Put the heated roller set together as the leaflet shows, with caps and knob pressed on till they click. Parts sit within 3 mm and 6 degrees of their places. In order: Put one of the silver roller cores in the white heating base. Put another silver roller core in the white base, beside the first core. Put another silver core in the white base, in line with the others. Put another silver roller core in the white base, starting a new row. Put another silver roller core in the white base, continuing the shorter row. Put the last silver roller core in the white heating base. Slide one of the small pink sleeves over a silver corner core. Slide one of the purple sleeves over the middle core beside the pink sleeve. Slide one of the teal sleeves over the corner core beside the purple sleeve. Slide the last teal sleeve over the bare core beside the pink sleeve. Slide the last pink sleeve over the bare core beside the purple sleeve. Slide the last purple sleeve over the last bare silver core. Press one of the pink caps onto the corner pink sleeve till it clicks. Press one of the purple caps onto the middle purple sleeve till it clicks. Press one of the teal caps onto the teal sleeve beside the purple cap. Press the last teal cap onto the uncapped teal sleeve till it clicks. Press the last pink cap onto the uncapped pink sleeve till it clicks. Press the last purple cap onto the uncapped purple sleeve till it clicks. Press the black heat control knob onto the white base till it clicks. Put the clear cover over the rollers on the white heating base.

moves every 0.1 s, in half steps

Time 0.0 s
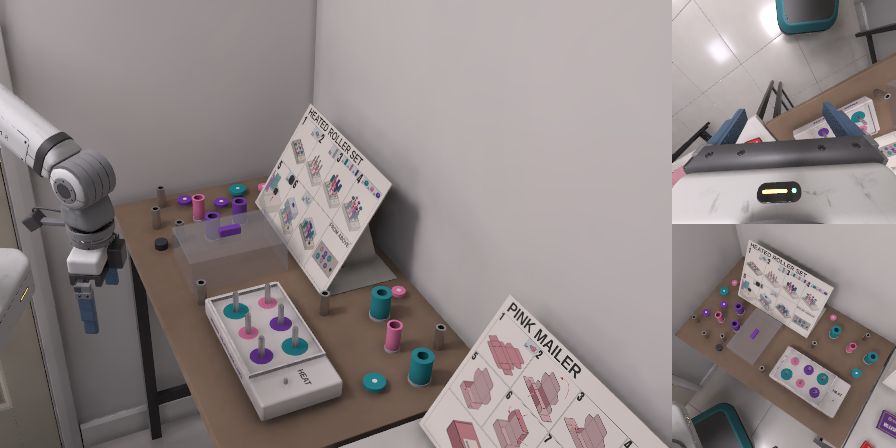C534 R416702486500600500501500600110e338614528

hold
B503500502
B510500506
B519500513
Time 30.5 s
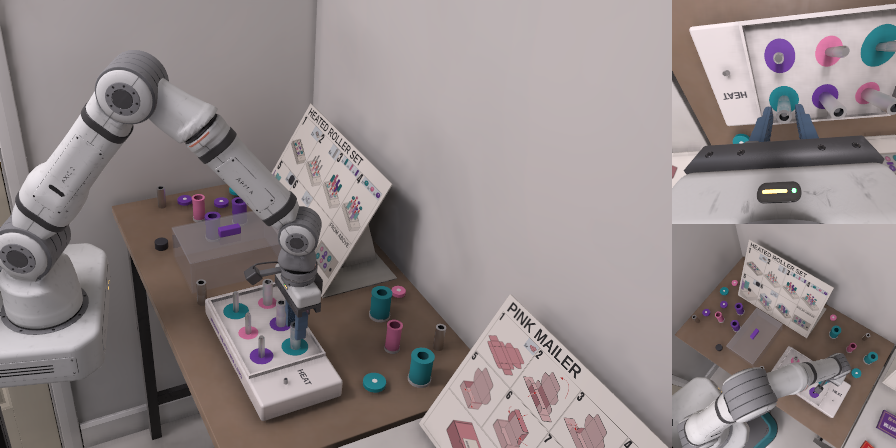C534 R492747529499600500456500590032e423629537

R477418517500488500500
R462432533500478500500
R446456547500470500500
R433480557500466500500
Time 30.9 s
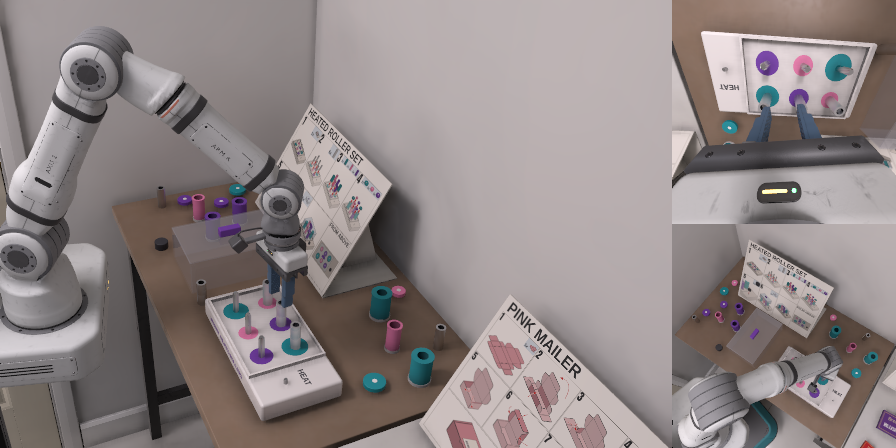C534 R482735537500600500441500580037e409621541

R431498560500464500500
R431508560500462500500
R431516560502462501500
R431522560502462501500
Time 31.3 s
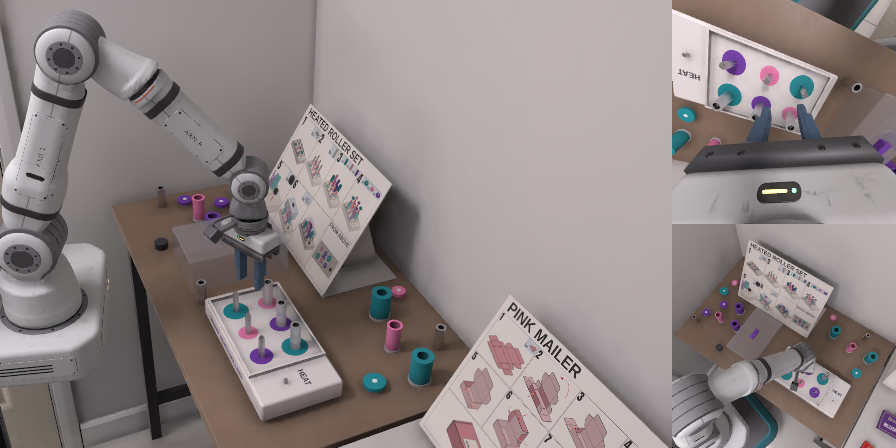C534 R466737550500600500420500560037e398616545

R431526560502462501500
R431526560500462500500
R429528559500464500500
R431534560502464501500
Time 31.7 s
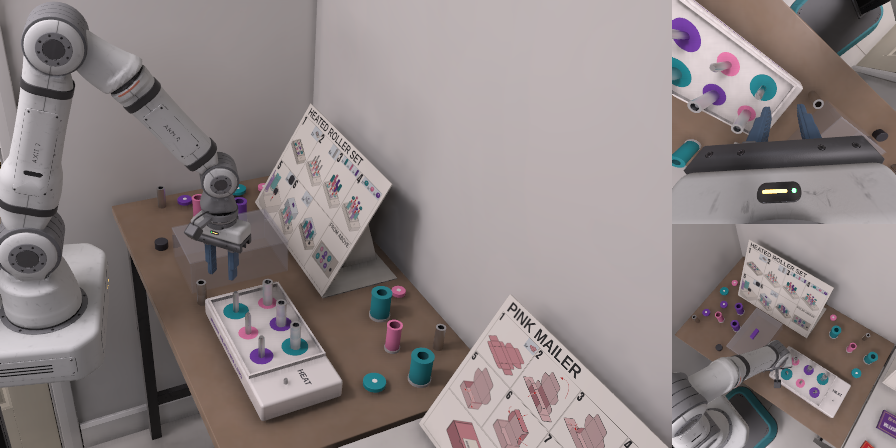C534 R451743563500600499407500535037e392615549

R433542557502464501500
R440546552502466501500
R460538535502478501500
R482528517502490501500
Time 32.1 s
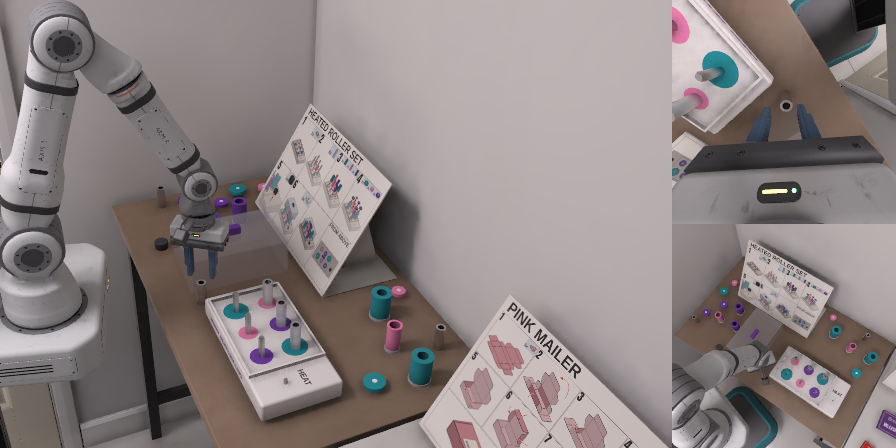C534 R440752573500600500401500516037e392615553

R494516505
R499506502501500498500
hold
hold
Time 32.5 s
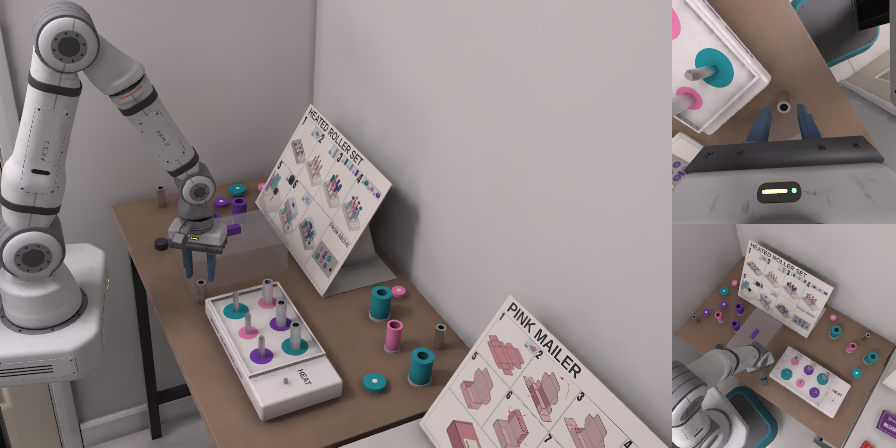C534 R439753573500600500401500515037e394616554

hold
R500512500
R498526499
R500538500
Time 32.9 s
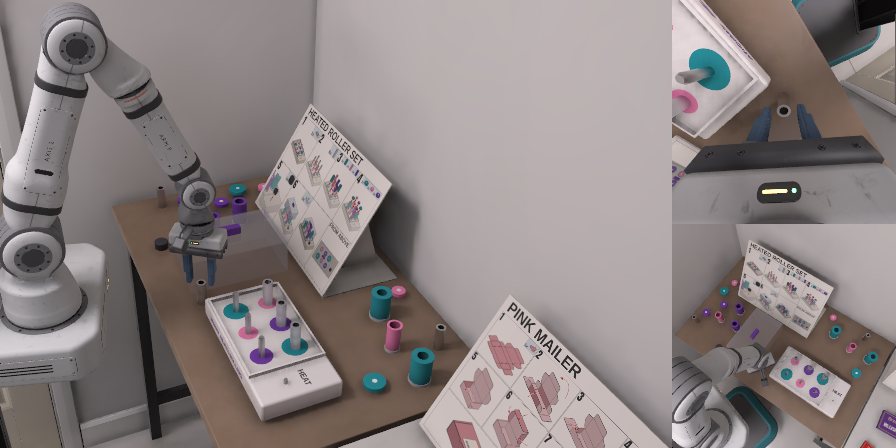C534 R439757573500600500401500515037e396617555

R500540500
R500530500
R500518500
R498508499
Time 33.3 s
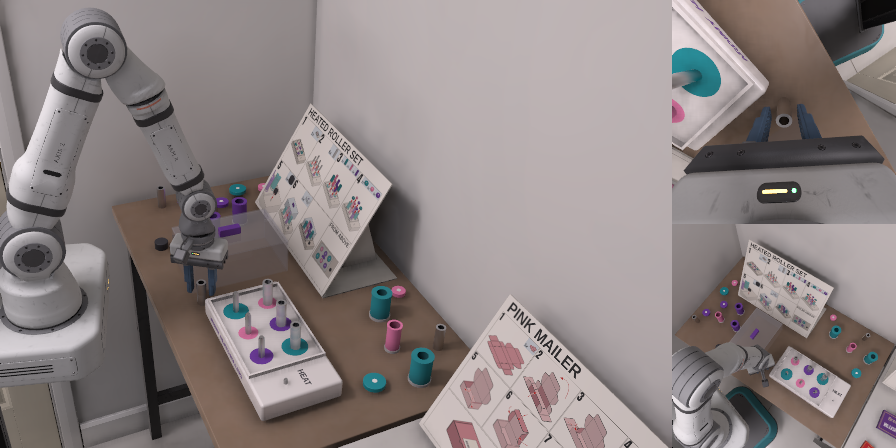C534 R439763573500600500401500515037e403619558

hold
hold
R502500501500500500463
hold
hold
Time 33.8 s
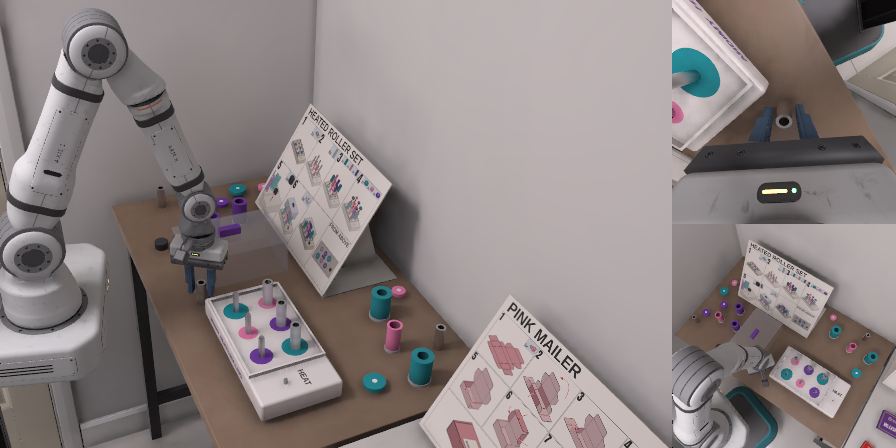C534 R439763573500600500401500515028e404620558

hold
hold
hold
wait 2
R504462495500506500500
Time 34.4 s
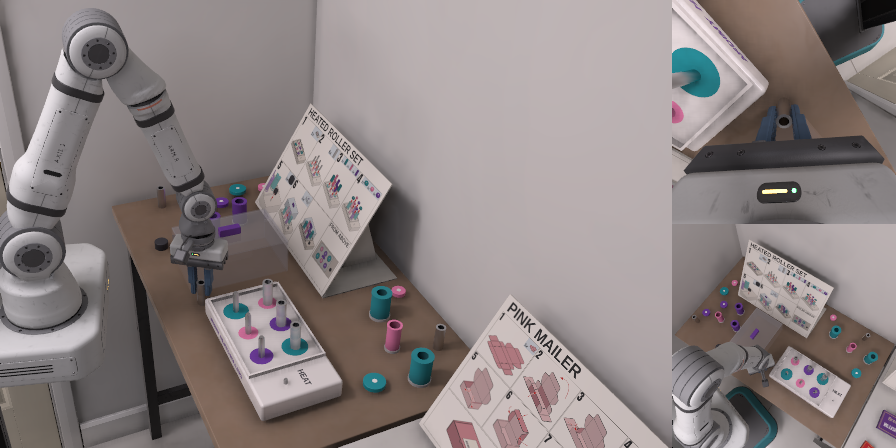C534 R439763573500600500401500515020e404620558

R510428490500514500500
R516424479500526500500
R524438476499534502500
R530452475499538502500
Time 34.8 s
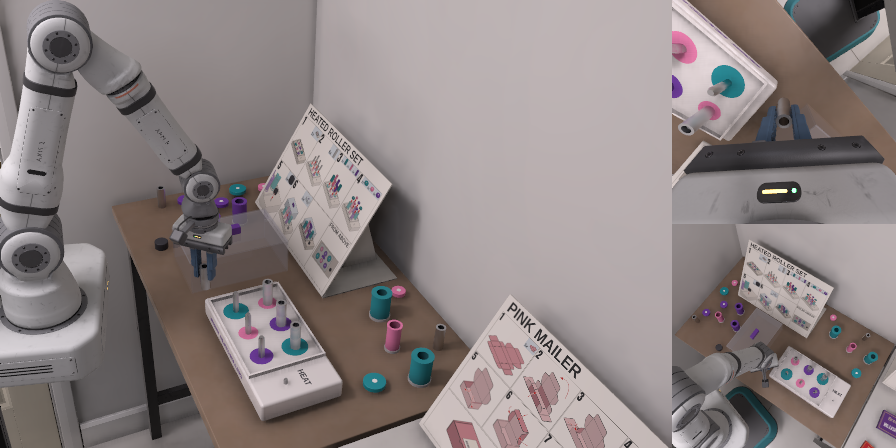C534 R443749569500600500405500532020e391615552

R528462474500538500500
R526468472500538500500
R529470472500540500500
R529474472500540500500
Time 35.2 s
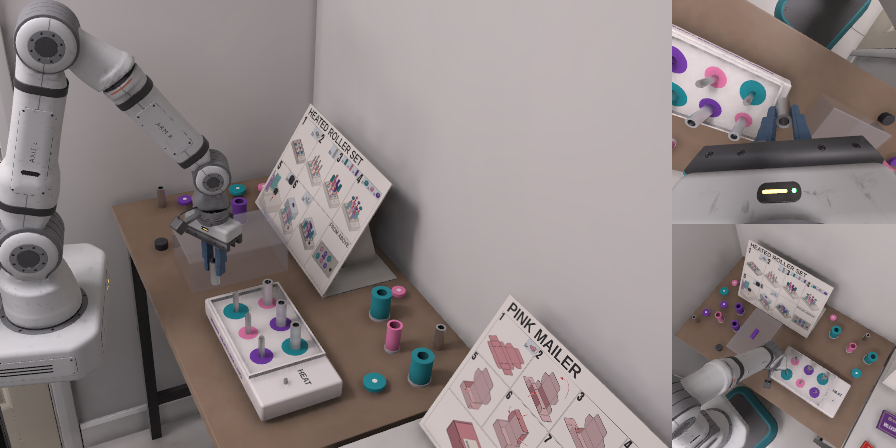C534 R449741563500600501419499559020e388614548

R528474474500538500500
R528476474497538500500
R528480474497538500500
R528486474500536500500
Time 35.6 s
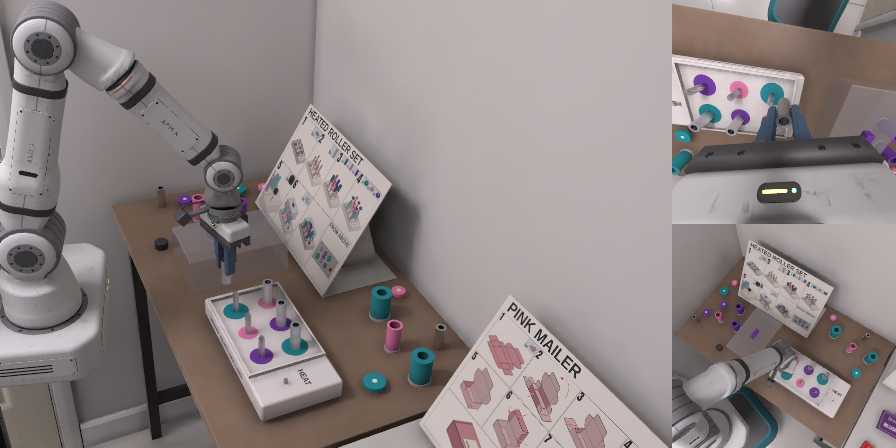C534 R456736558500600500440500580020e389614547

R526492477500534500500
R518502483500524500500
R509512492500512500500
R504510498
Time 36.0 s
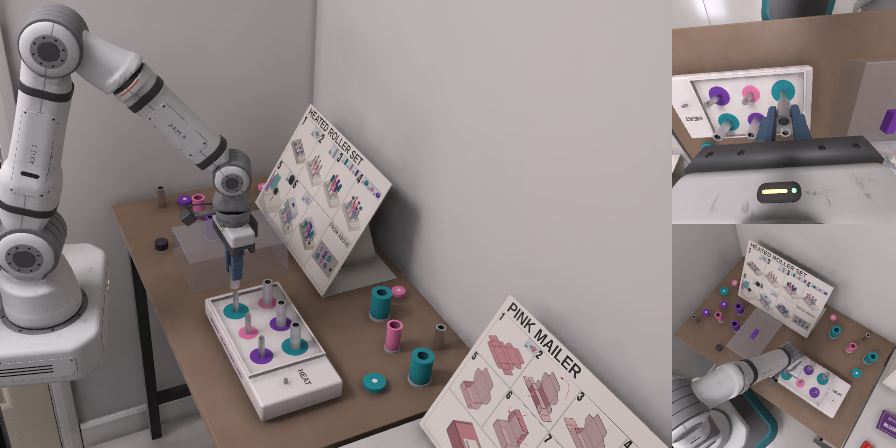C534 R460736554499600500455500589020e392615546

R501504498500502500500
R500502500
hold
hold
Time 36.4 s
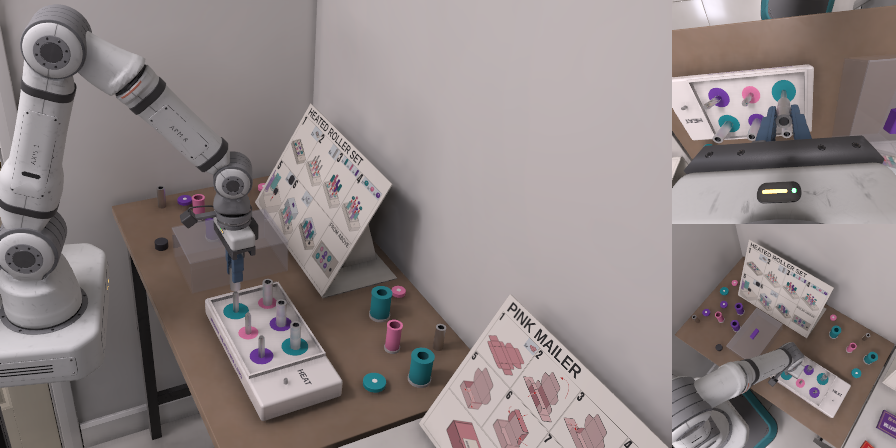C534 R460737554499600500456500590020e393615546

hold
hold
R500506500
R501514498
R501516498
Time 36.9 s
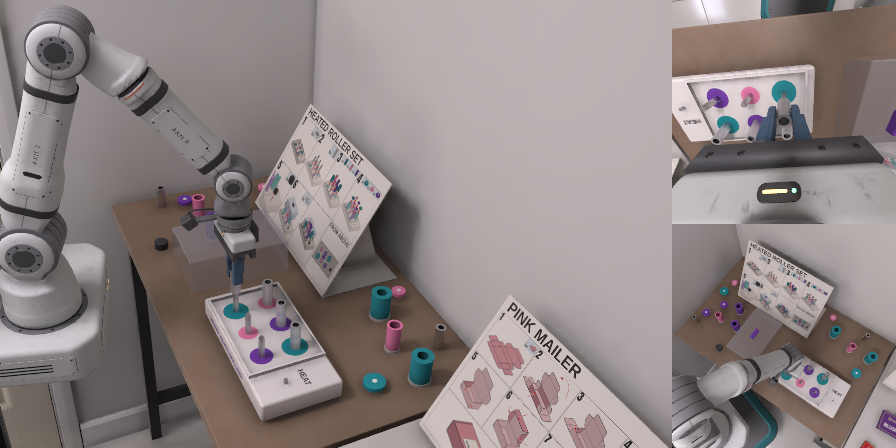C534 R460739554499600500456499590020e394615546

R500516500
R499520502
R500528500
R500536500
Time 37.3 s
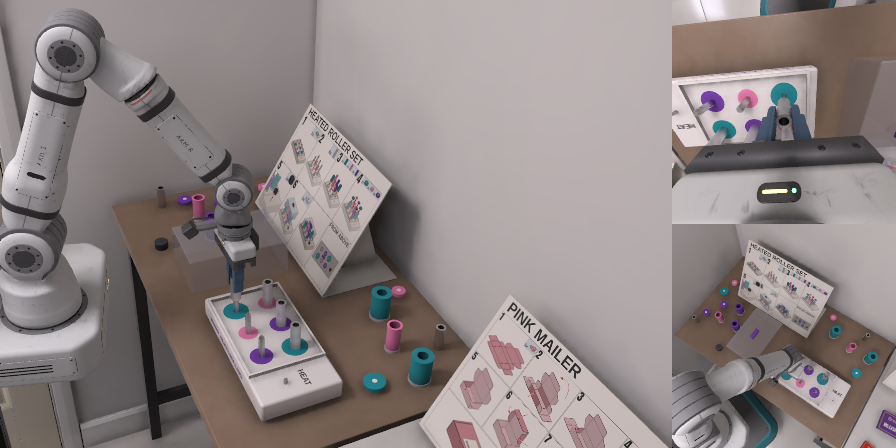C534 R460744554499600500456499590020e398616547

R500540500
R500536500
R500528500
R498518499
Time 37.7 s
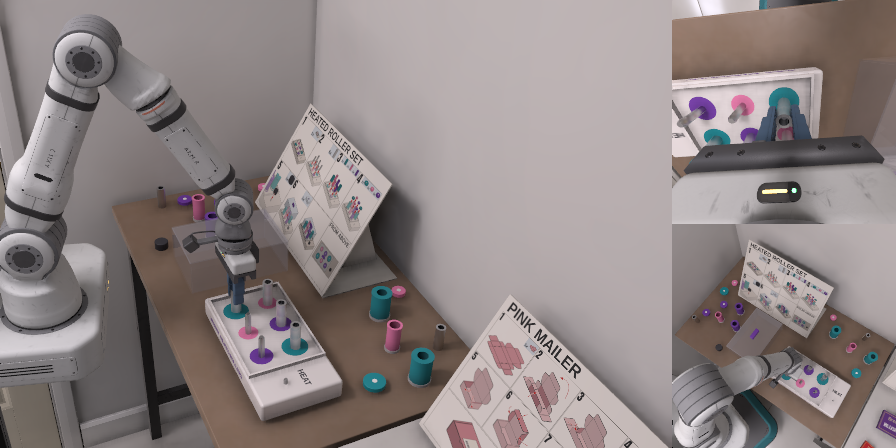C534 R460752554499600500456499590020e404619547

R500508500
hold
hold
R500500500500500500512
hold
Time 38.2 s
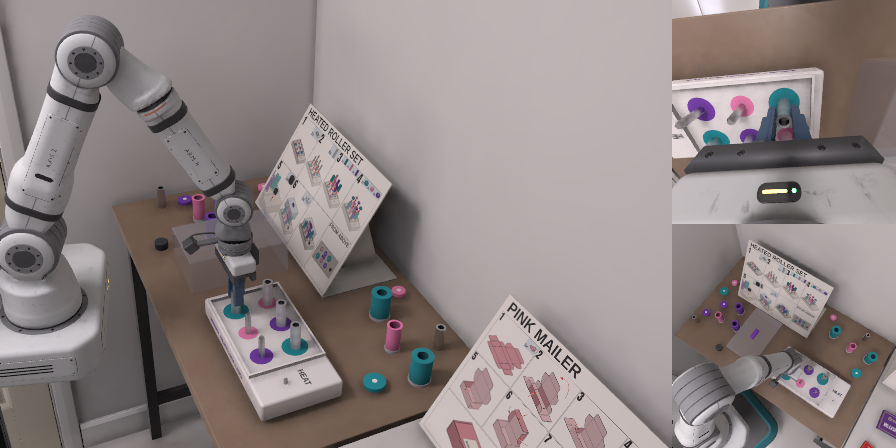C534 R460752554499600500456500590020e405619548

hold
hold
hold
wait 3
R500464500
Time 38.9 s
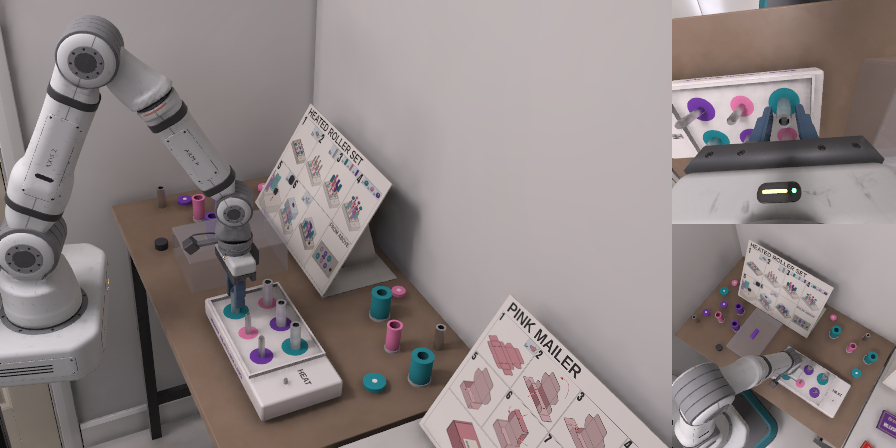C534 R460752554499600500456500590032e405619548

R506428499501500498505
R528416496501500496500
R558430494501500496500
R587456492502498497500
